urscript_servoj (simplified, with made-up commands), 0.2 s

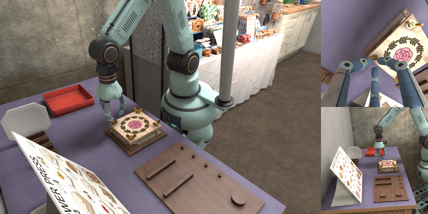R joints -6 5 116 -2 48 -98, 386 36 88, 0 -1 -100, -26 97 -1, 20, tips 0 -18 147, 16 9 146, -15 10 147. Torso joints 149. Base. Camera 689 650 560, -56 -62 -54, -75 66 1
servoj([-0.0968, 0.0897, 2.0200, -0.0345, 0.8315, -1.7128])
rq_move(220)
set_thumb([0.000, -0.018, 0.147])
set_index([0.016, 0.009, 0.146])
set_middle([-0.015, 0.010, 0.147])
set_torso([0.149])
set_base([0.000, 0.000, 0.0000])

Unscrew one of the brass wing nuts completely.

servoj([-0.1622, 0.0508, 2.0809, -0.0551, 0.8089, -1.2271])
rq_move(219)
set_thumb([0.000, -0.017, 0.147])
set_base([0.000, 0.000, 0.0001])
